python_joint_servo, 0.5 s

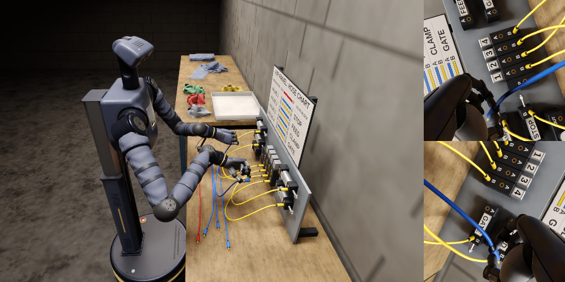R joints 34 46 -53 124 -5 -81 -12, 552 -261 248, 55 -73 -41, 73 66 -19, 3, tips 19 34 107, 18 58 108, 6 45 62, -10 44 56, -22 42 51. L joints 27 13 -55 117 -30 -82 -17, 543 67 258, 67 61 -42, -68 74 -2, 2, tips 17 -35 106, 19 -59 108, 7 -45 62, -10 -43 56, -22 -42 51. Torso joints 783. Base. Camera 320 -1067 989, 7 84 -54, 100 -7 1
right.servo_j([0.586, 0.801, -0.916, 2.156, -0.089, -1.405, -0.217])
right.gripper.move(0.003)
right.move_thumb(0.019, 0.034, 0.107)
right.move_index(0.018, 0.058, 0.108)
right.move_middle(0.006, 0.045, 0.062)
right.move_ring(-0.010, 0.044, 0.056)
right.move_little(-0.022, 0.042, 0.051)
left.servo_j([0.467, 0.230, -0.952, 2.038, -0.526, -1.439, -0.302])
left.gripper.move(0.002)
left.move_thumb(0.017, -0.035, 0.106)
left.move_index(0.019, -0.059, 0.108)
left.move_middle(0.007, -0.045, 0.062)
left.move_ring(-0.010, -0.043, 0.056)
left.move_little(-0.022, -0.042, 0.051)
torso.move(0.783)
base.move(0.000, 0.000, 0.000)

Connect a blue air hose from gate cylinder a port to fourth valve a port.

right.servo_j([0.658, 0.869, -0.964, 1.992, 0.129, -0.908, -0.414])
right.gripper.move(0.000)
right.move_thumb(0.021, 0.057, 0.092)
right.move_index(0.023, 0.038, 0.094)
right.move_ring(-0.010, 0.043, 0.056)
right.move_little(-0.022, 0.043, 0.050)
left.servo_j([0.594, 0.298, -0.954, 1.898, -0.153, -1.062, -0.425])
left.gripper.move(0.000)
left.move_thumb(0.021, -0.056, 0.093)
left.move_index(0.023, -0.038, 0.093)
left.move_ring(-0.011, -0.043, 0.056)
left.move_little(-0.021, -0.041, 0.051)
